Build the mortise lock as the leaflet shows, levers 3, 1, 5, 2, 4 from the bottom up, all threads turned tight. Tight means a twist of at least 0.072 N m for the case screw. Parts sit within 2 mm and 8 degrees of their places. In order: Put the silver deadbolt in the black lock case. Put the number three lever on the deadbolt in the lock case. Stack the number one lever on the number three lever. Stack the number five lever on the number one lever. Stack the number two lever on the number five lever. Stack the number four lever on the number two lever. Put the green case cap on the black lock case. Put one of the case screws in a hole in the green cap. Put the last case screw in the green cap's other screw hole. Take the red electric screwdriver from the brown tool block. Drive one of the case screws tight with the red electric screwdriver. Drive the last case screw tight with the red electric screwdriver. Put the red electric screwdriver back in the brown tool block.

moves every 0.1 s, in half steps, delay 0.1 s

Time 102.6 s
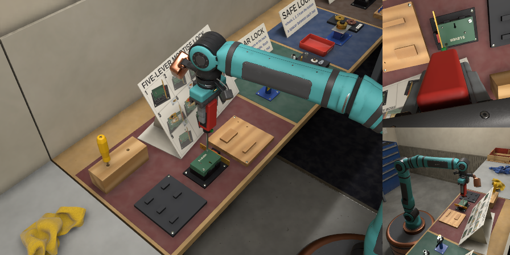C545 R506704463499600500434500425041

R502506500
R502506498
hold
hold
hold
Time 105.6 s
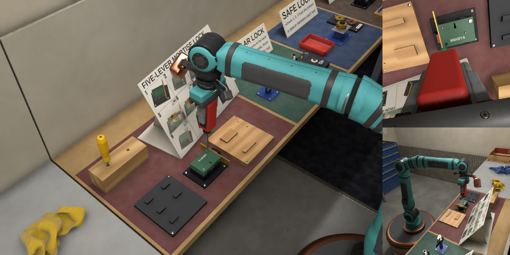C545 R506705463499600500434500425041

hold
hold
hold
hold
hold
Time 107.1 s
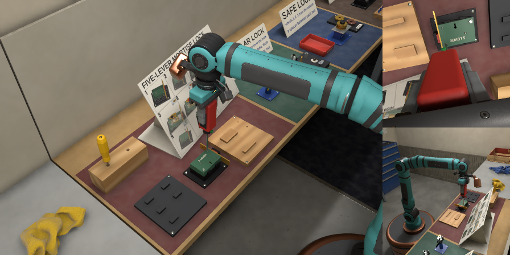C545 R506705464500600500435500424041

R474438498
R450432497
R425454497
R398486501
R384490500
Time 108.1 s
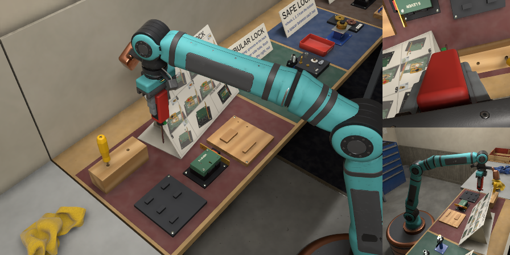C545 R465694463500600500434500425041

R383490498
R397498498
R415506497
R445516501
R471520501
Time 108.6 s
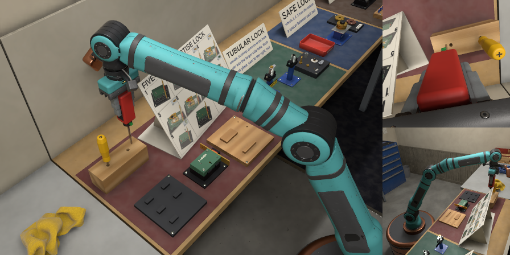C545 R442695462500600500434500425041

R492514501
hold
hold
hold
R502510500
R502524500
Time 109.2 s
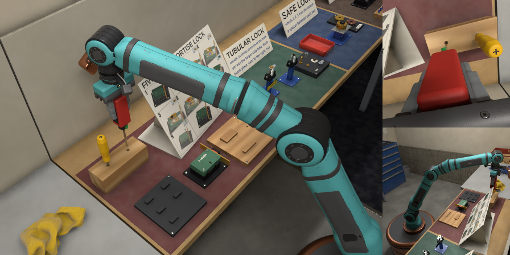C545 R441698462500600500434500425041

R504542499
R504554499
R504562499
R502574500
R502562500
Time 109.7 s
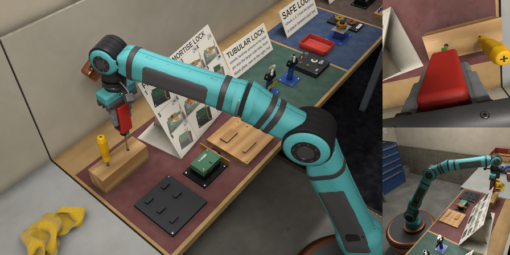C545 R441709462500600500434500425041

R504534501
R504514499
R504506501500500500520
hold
R504496501
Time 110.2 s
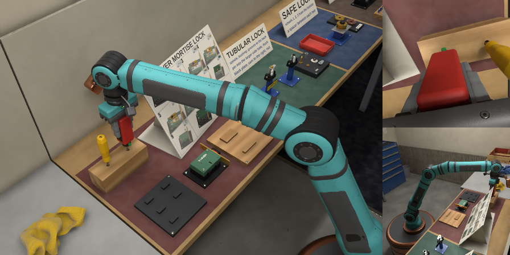C545 R441717462500600500434500425056

hold
hold
hold
R502480500
R502460500
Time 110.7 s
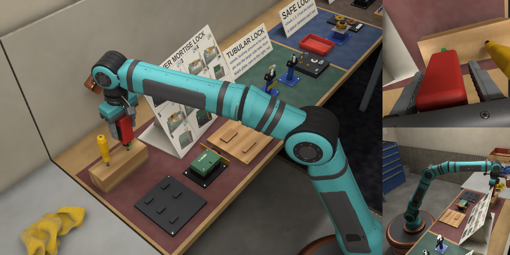C545 R441716462500600500434500425061

R502430500
R502406500
R504396501
R508400499
R519422495
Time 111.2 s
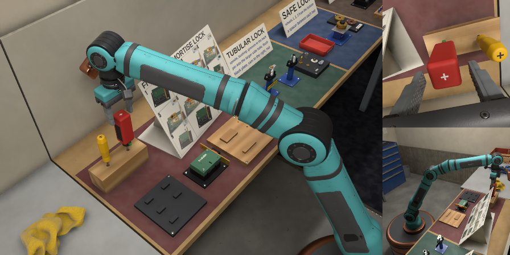C545 R441697462500600500434500425061

R537446488
R563470476
R587484468
R600490461
R600496463
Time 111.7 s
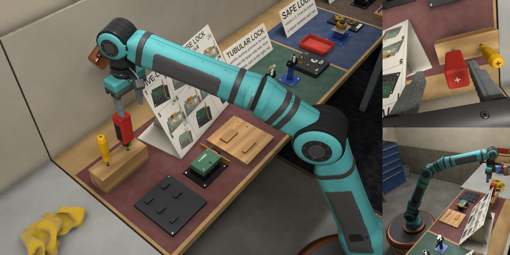C545 R452690458500600500434500425061

R582498470
R558498480
R532498489
hold
hold
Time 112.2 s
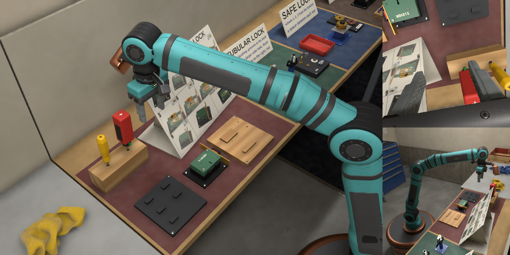C545 R466690452500600500434500425061

hold
hold
hold
hold
hold
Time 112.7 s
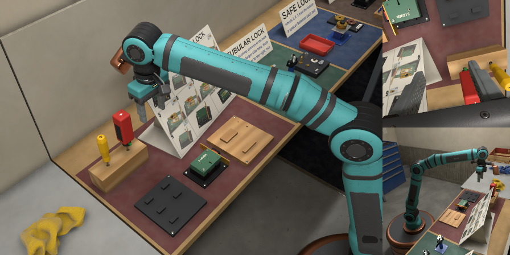C545 R466690452500600500434500425061

hold
hold
hold
hold
hold
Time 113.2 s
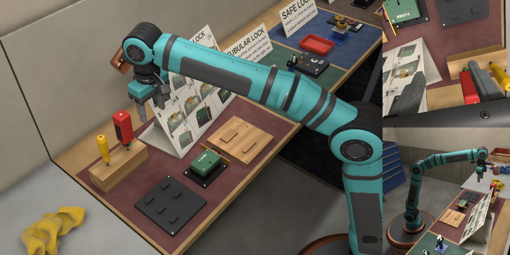C545 R466690452500600500434500425061

done
